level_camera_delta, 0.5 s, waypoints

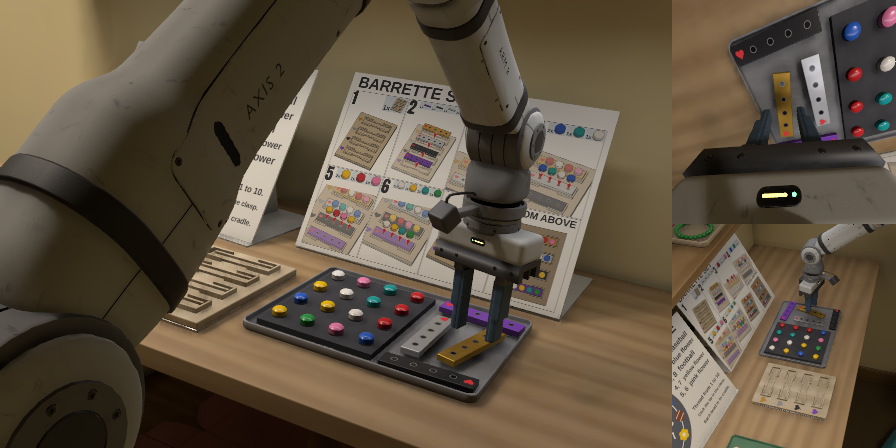R 193 377 819, -1 100 -1, -73 0 68, 37. Camera 419, 2 31 95, 100 -8 0

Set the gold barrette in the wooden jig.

R500522500500499500500
